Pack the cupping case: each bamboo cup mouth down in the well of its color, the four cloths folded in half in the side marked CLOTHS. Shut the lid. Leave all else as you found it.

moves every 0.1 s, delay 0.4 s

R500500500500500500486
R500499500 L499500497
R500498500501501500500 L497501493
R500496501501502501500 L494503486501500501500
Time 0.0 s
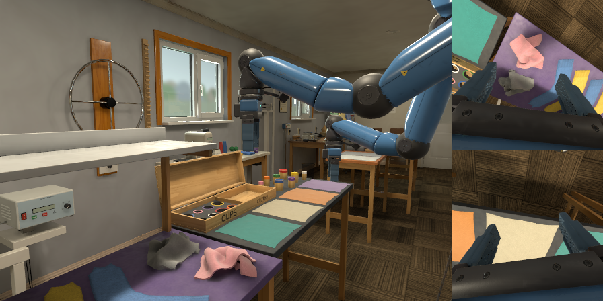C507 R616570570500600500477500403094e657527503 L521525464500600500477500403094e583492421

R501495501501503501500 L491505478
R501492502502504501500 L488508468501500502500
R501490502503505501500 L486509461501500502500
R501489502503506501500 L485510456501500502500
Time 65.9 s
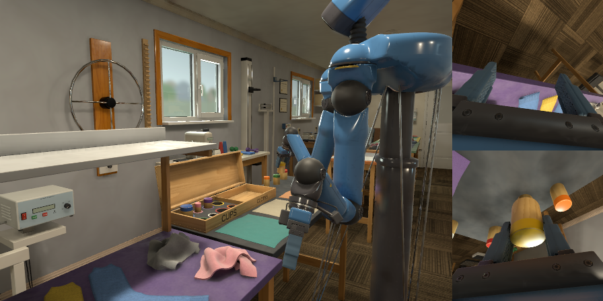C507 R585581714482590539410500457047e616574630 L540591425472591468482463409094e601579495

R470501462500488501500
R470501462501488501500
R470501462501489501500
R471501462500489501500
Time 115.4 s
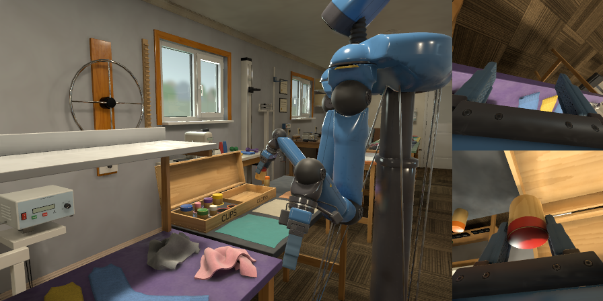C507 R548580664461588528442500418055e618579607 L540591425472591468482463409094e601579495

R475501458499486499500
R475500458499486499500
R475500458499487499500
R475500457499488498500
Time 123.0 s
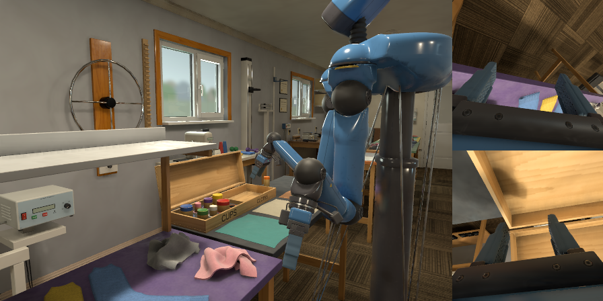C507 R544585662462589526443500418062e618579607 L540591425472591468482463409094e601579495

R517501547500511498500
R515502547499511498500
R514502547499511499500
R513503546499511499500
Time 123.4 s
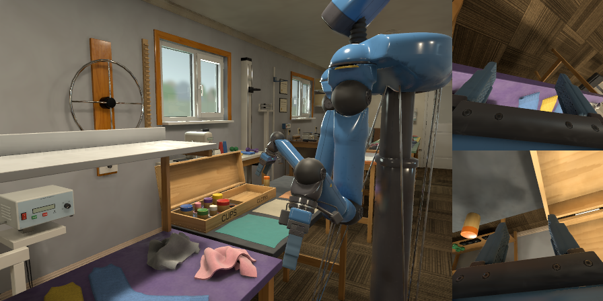C507 R553585680467590530432499427062e616578611 L540591425472591468482463409094e601579495

R512504543498511498500
R511506536498509498500
R509508529498507498500
R506514521497506498500
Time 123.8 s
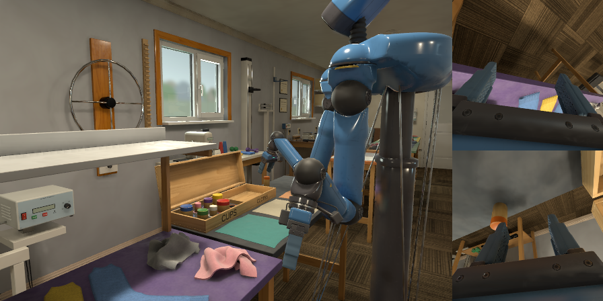C507 R559586700474591533421499439062e612576622 L540591425472591468482463409094e601579495

R504518515497504498500
R502519508498502498500
R501517503
R500516500
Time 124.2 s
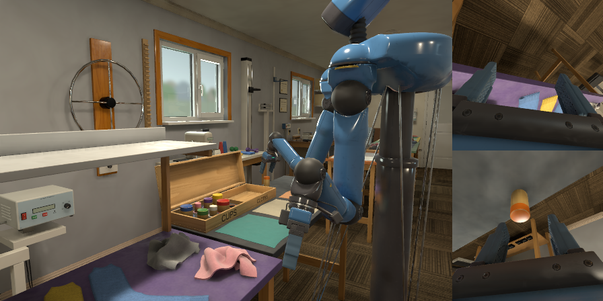C507 R564590715481593532413500450062e609572632 L540591425472591468482463409094e601579495

R500515500
R500513500
R500510500
hold
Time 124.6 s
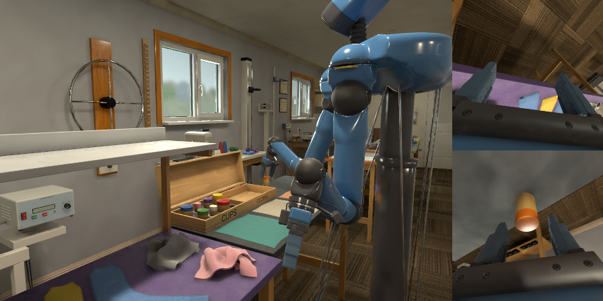C507 R565598718484594530412500452062e608571634 L540591425472591468482463409094e601579495

R500501500
hold
hold
R500500499500500500492
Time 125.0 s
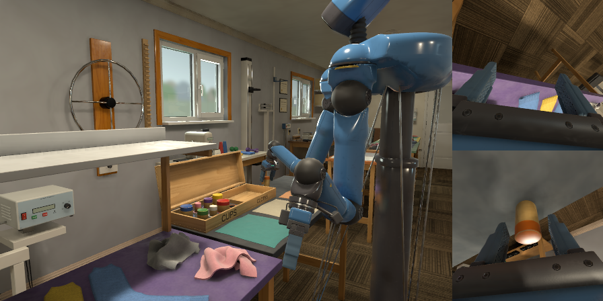C507 R565604718484594530412500452062e609572633 L540591425472591468482463409094e601579495

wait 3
R501499500500500500492
hold
R500500500500500500492
hold
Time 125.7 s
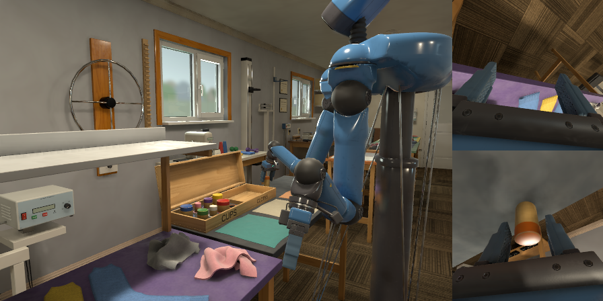C507 R565604718484594530412500452054e609572632 L540591425472591468482463409094e601579495

R500500500500500500492
hold
hold
hold
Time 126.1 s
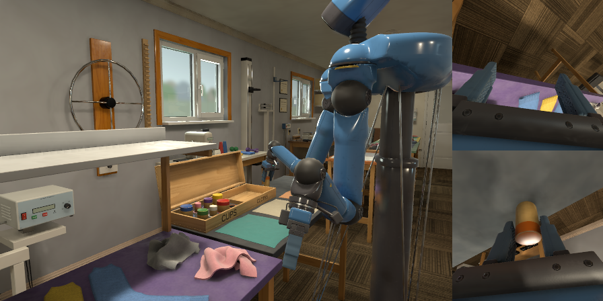C507 R565604718484594530412500452038e609572632 L540591425472591468482463409094e601579495

R500499500500500500492
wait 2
R500500500
hold
R500498500
R500493500
R500486500
R500481500
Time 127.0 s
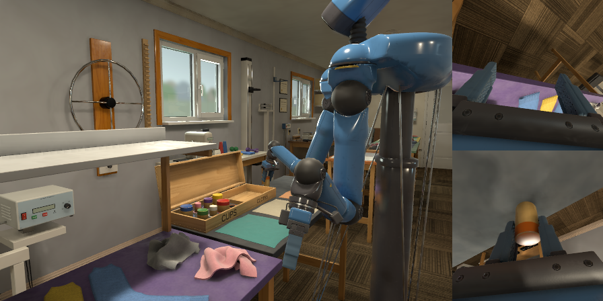C507 R565604718484594530412500452035e609572633 L540591425472591468482463409094e601579495

R500477500501500501500
R500475500
R501473496502499501500
R502471488503498501500
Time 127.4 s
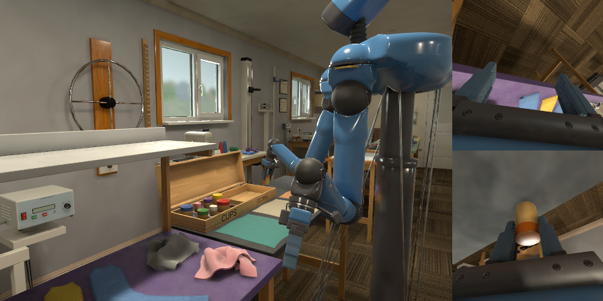C507 R565599718484594530412500452035e609571633 L540591425472591468482463409094e601579495

R501475476503495502500
R496485464503492502500
R491493457504490502500
R488497455503489502500
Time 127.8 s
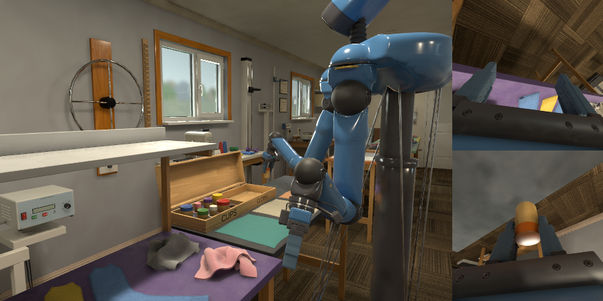C507 R565588717482593533413500451035e608570635 L540591425472591468482463409094e601579495

R486498455502489502500
R484499456502489502500
R483499456501489502500
R482499456501489502500
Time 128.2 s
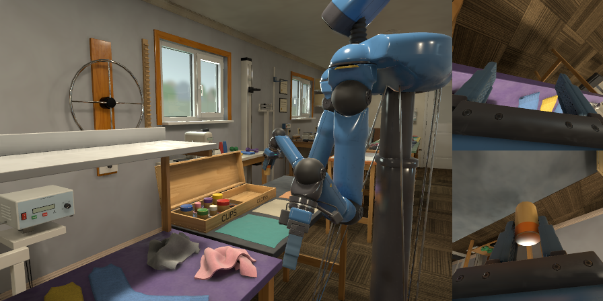C507 R562582698474590535420501439035e612575623 L540591425472591468482463409094e601579495

R481499457501489502500
R480499457500489501500
R479500457500488501500
R478501457500488501500
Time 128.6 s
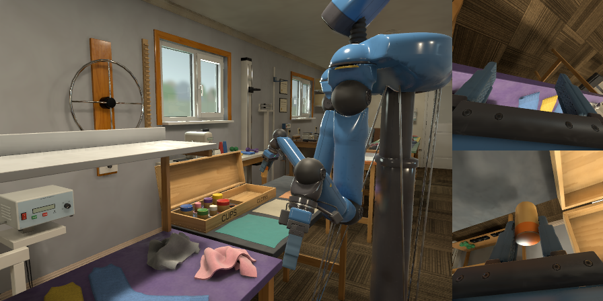C507 R555581679466588533431501427035e616578612 L540591425472591468482463409094e601579495

R477500458500488501500
R477500458499488500500
R476500458499488499500
R475500459499487499500
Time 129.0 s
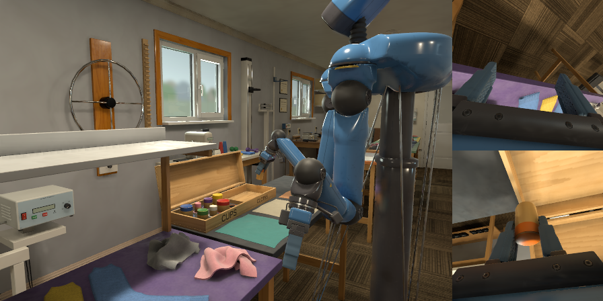C507 R547581662461588528443501418035e618579607 L540591425472591468482463409094e601579495

R475500459499487499500
R475500459499487499500
R476500459499487499500
R476500458499486499500
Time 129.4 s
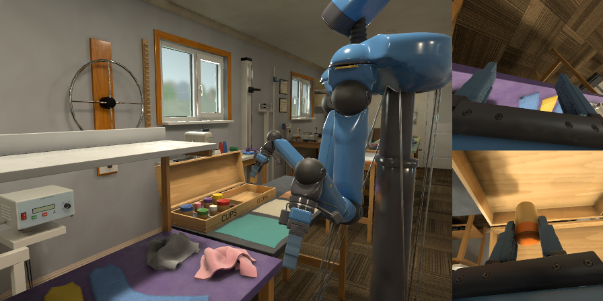C507 R535581642457588519461501408035e618579604 L540591425472591468482463409094e601579495

R478501458499486498500
R479501459499485497500
R481501459499484496500
R482502460499485496500
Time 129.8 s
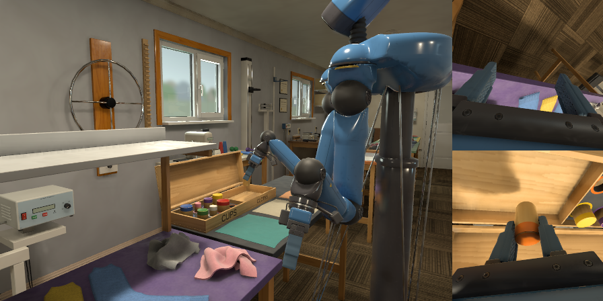C507 R526581626455589511477501403035e614578603 L540591425472591468482463409094e601579495

R484503462499487496500
R485504467500489496500
R487506473500492497500
R488509477500495497500
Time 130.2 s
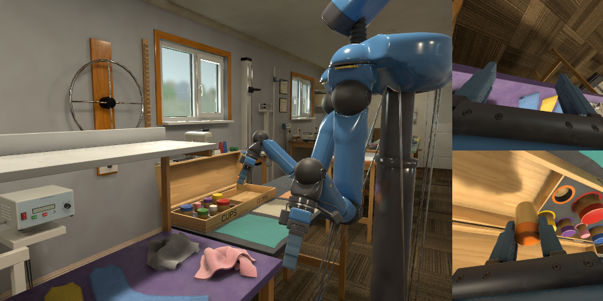C507 R516582605459591499503501400035e604577601 L540591425472591468482463409094e601579495

R490512482500496498500
R493514488500497499500
R497515493
R499514497
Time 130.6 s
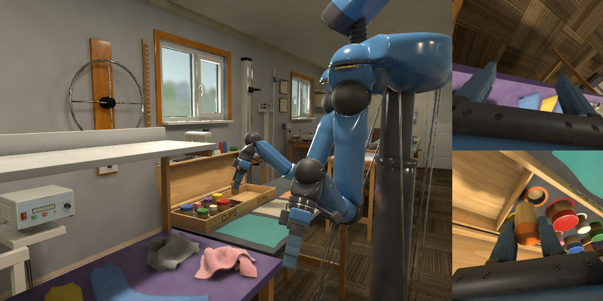C507 R510585593465594495515500401035e597575599 L540591425472591468482463409094e601579495

R500512500
R500510500
R500507500
hold
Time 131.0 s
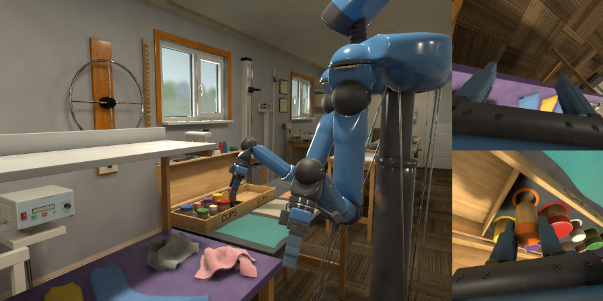C507 R508592589466594494518500402035e598575598 L540591425472591468482463409094e601579495

hold
hold
hold
R500501500
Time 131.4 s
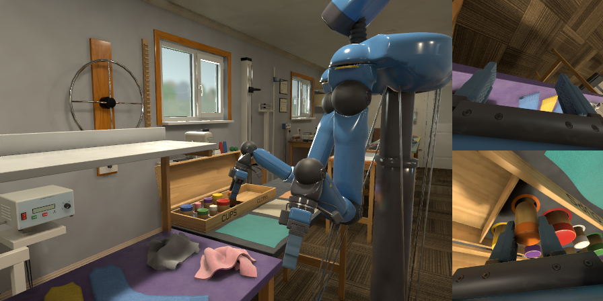C507 R508595589466594494518500402035e599575598 L540591425472591468482463409094e601579495

R500502500
R500503500
R500504500
R500505500
R501507500
R501507500
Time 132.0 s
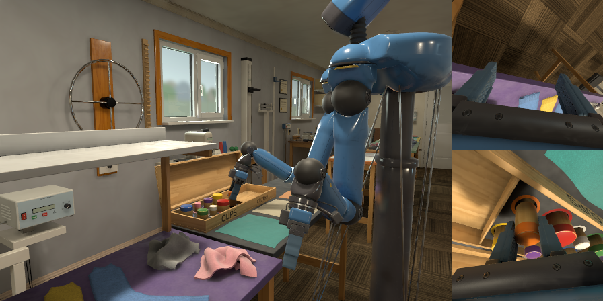C507 R508595589466594494518500402035e600575598 L540591425472591468482463409094e601579495

R500507500
R500507500
R500506500
R500504500
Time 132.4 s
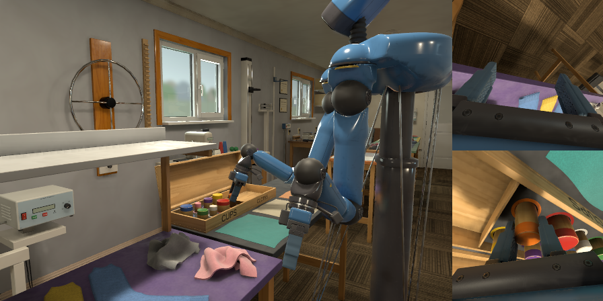C507 R508598589466594494518500402035e601576598 L540591425472591468482463409094e601579495

R500503500
hold
hold
hold
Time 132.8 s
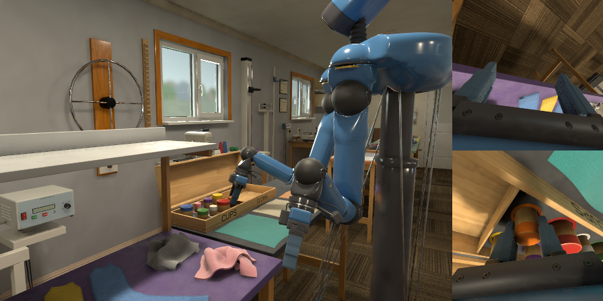C507 R508601589466594494518500402035e602576598 L540591425472591468482463409094e601579495

R500500500500500500510
R500500500500500500508
hold
hold
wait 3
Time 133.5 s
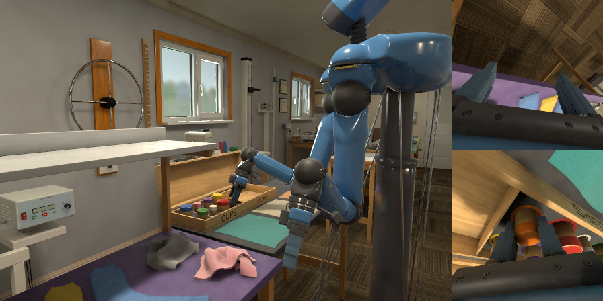C507 R508602589466594494518500402035e602576598 L540591425472591468482463409094e601579495

hold
R500498500 L500498500
R500493500e499493500 L500493500e500493500
R500486500e500485500 L500486500e500485501
R500479500e499480500 L500479500e500480500
R501474500e498479500 L501475500e498479498
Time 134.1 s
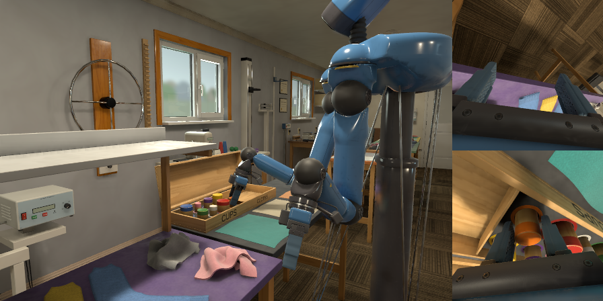C507 R508602589466594494518500402043e602576598 L540591425472591468482463409094e601579495

R501475500e498479500 L501475500e498479498
R500479500e499479500 L500479500e500480500
R500479500e499479500 L500479500e500480500
R500479500e499479500 L500479500e500480500
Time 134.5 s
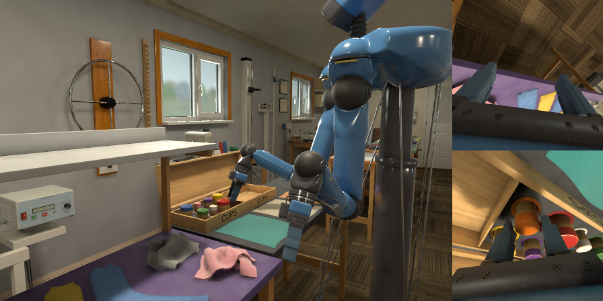C507 R508596589466594494518500402043e602571598 L540585425472591468482463409094e601574495

R500481500e500480500 L500481500e500480501
R500481500e500480500 L500481500e501480501
R500480500e499479500 L500480500e500480500
R500479500e499480500 L500480500e500480500
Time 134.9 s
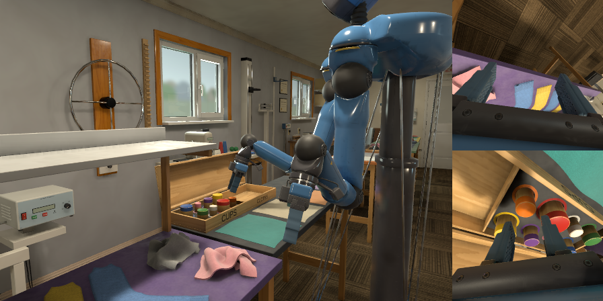C507 R508584589466594494518500402043e601559598 L540574425472591468482463409094e601563494

R500482500e500480500 L500483500e501480502
R500489500e502483500 L500489500e503482503
hold
hold
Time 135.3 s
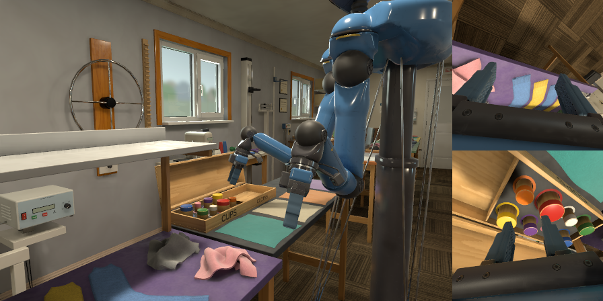C507 R508576589466594494518500402043e601550598 L540565425472591468482463409094e601554494

L500499500
L500498500
hold
R501499500 L499499501500501500460
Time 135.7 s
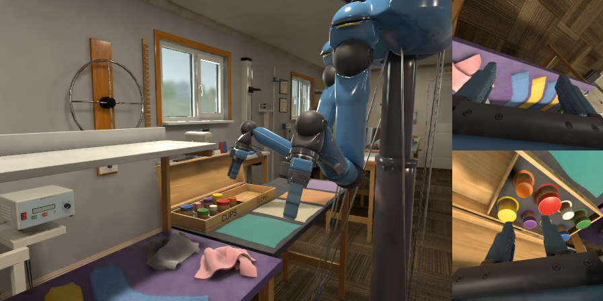C507 R508572589466594494518500402043e602546598 L540562425472591469482463409094e602549495

R502499499500499499500 L497501503500502499460
R504500498 L494503506500504499460
R507501497500498499500 L489505511500508498500
R510501496500497499500 L485507516501511497500
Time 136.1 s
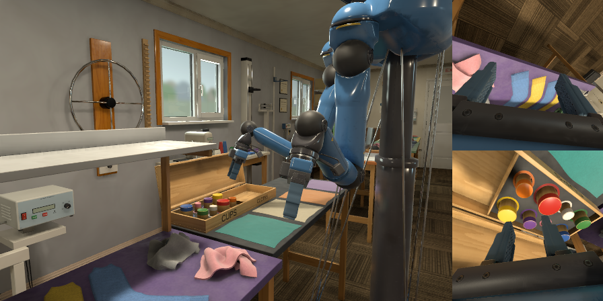C507 R508572589466594494518500402043e602546598 L540561425472591468482463409094e601549495

R512502495500496498500 L482509520501514496461
R513502494501495498500 L481510522501515496500
R513503493501494497500 L482510523501515496500
R514503493501494497500 L483510524500516496500
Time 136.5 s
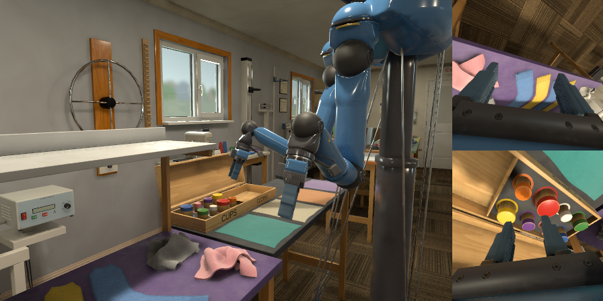C507 R510572588468594493520500402043e604547598 L536563429472591471473463411074e601549495

R514503492500494497500 L484510524500516496500
R514504492500494497500 L485511524501516496500
R514505491501494498500 L486510525501516496500
R514505490501494497500 L487510526500515496500
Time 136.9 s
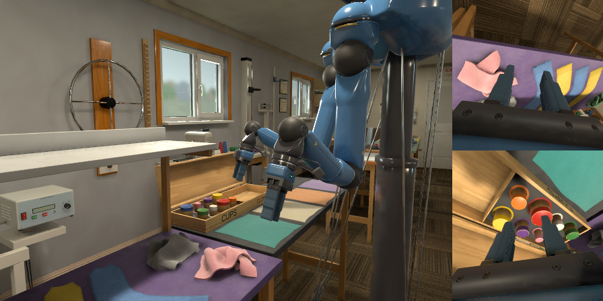C507 R516573585472596492528500404043e607547598 L528568439472594478451467419042e601549495

R515505490501493497500 L488510526500515496500
R515506490501492497500 L489510527500515496500
R515507490502493497500 L490509528500516497500
R515507490502493496500 L491509528500516497500
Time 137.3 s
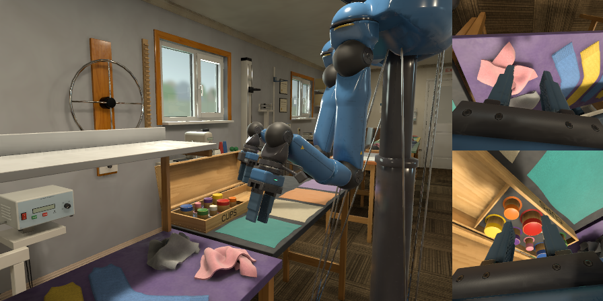C507 R522575581476597491537500407043e610548598 L521572450474595485431471434042e600549494

R515507490501492496500 L492510527500515496500
R514507489501492497500 L493510527500515496500
R513507489502493497500 L495510528501516496500
R514508490502493497500 L496509528501515497500
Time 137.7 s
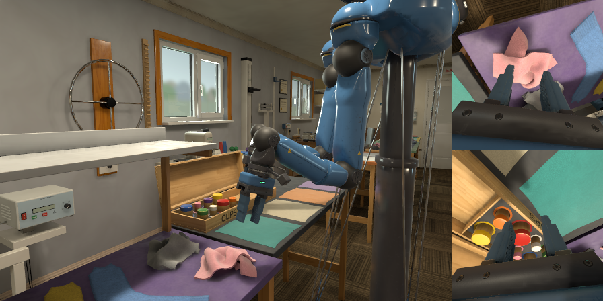C507 R528578577481598491545500411043e613548597 L517576460476597490418474449042e600549494

R514508490502492497500 L496509528500515497500
R513508489502492497500 L498509528499516497500
R512508489502493497500 L499509528500516496500
R512508489502493498500 L500509528500515496500
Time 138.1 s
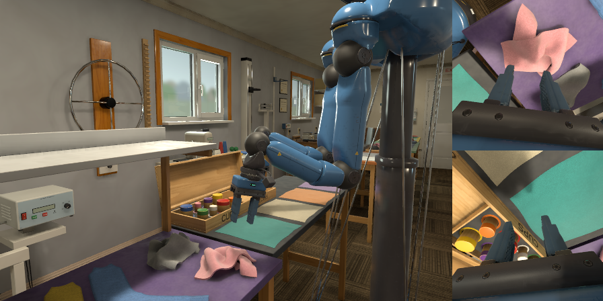C507 R535581572488599491556500417043e616549597 L514581474481598495406481473042e599549494

R511508490502493498500 L501509527500515497500
R510508491502493498500 L503509527500515497500
R509508492501494498500 L504508527500515497500
R507507493501494498500 L505507526500516497500
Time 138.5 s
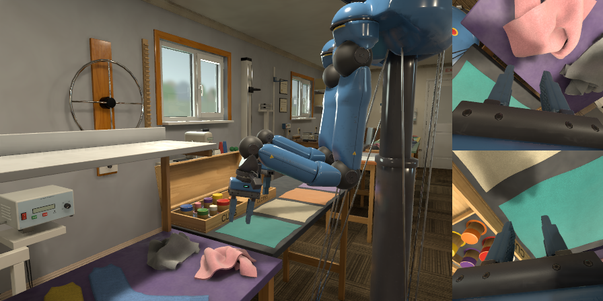C507 R541585567493600494566500425043e618549597 L513586486486599498401486496042e597549495

R506506493502494498500 L507506526500516496500
R506505493502495498500 L508505526500515496500
R506505493501495498500 L508505526499515497500
R506506494501495499500 L508505525499515497500
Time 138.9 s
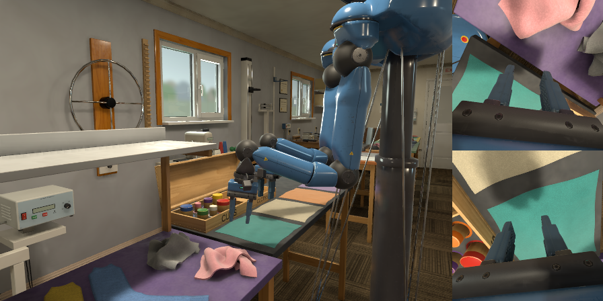C507 R545589564496600496573500431043e618549597 L514589498490600500402491519042e597549495

R506508495502495499500 L508507525500515497500
R505511496502495499500 L507510522500513497500
R502515496 L505514515500509498500
R501519498 L502518507500505499500
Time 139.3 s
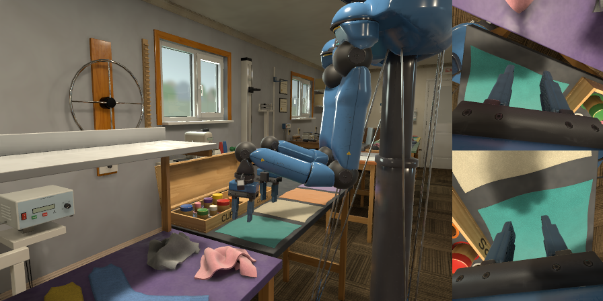C507 R547591561499600498578499437043e618549596 L517592508495600500408495539042e597549496

R501519499500499500500 L501519503
R501519500 L501519501
R500519500 L500519500500500500500
R500518500 L500518499
